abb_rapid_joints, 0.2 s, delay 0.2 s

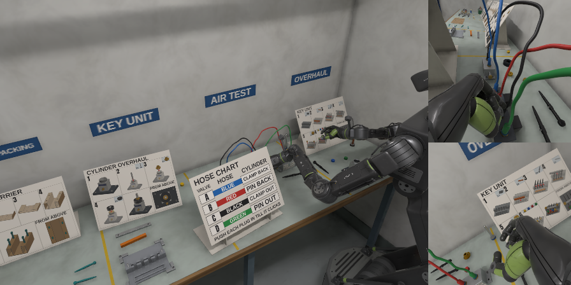R joints 42 27 -67 120 -12 -87 142, 515 -37 205, 65 57 -50, 65 -76 -2, 12, tips 17 28 107, 17 66 108, 6 44 74, -10 40 66, -21 39 60. L joints 36 28 -38 81 -11 -77 131, 643 317 96, 70 -7 -71, -11 -99 0, 0, tips 21 -44 80, 18 -46 124, 7 -43 75, -10 -40 66, -22 -39 60. Torso joints 472. Base. Camera -249 1278 1055, 69 -50 -52, -61 -79 -5
T_ROB_R: MoveAbsJ [42.3,27.4,-67.3,120.4,-12.0,-86.8,142.4], vmax, fine, tool0;
T_ROB_R: g_MoveTo 12.1;
T_ROB_R: Set_thumb [17.4,27.8,106.6];
T_ROB_R: Set_index [17.3,66.3,107.9];
T_ROB_R: Set_middle [6.2,43.7,73.7];
T_ROB_R: Set_ring [-10.0,40.0,65.9];
T_ROB_R: Set_little [-21.2,38.7,60.0];
T_ROB_L: MoveAbsJ [35.7,27.7,-38.0,81.5,-10.8,-77.2,130.7], vmax, fine, tool0;
T_ROB_L: g_MoveTo 0.0;
T_ROB_L: Set_thumb [20.7,-43.8,80.3];
T_ROB_L: Set_index [17.5,-46.0,123.9];
T_ROB_L: Set_middle [6.5,-43.4,74.5];
T_ROB_L: Set_ring [-10.0,-40.0,66.3];
T_ROB_L: Set_little [-22.4,-38.6,59.9];
Set_torso [471.5];
Set_base [0.0,0.0,0.0];

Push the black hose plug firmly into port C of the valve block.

T_ROB_R: MoveAbsJ [42.3,27.4,-67.2,120.2,-11.9,-86.7,142.4], vmax, fine, tool0;
T_ROB_R: g_MoveTo 11.9;
T_ROB_R: Set_thumb [17.7,28.2,106.6];
T_ROB_R: Set_index [17.7,66.1,108.0];
T_ROB_R: Set_middle [6.2,43.8,73.9];
T_ROB_R: Set_ring [-10.1,40.2,65.4];
T_ROB_R: Set_little [-20.9,38.6,60.1];
T_ROB_L: MoveAbsJ [35.3,27.2,-38.2,80.2,-11.1,-76.2,131.2], vmax, fine, tool0;
T_ROB_L: Set_thumb [20.6,-43.9,79.9];
T_ROB_L: Set_index [16.4,-52.6,126.0];
T_ROB_L: Set_middle [6.6,-43.0,74.6];
T_ROB_L: Set_ring [-10.0,-40.0,66.2];
T_ROB_L: Set_little [-21.9,-38.8,60.6];
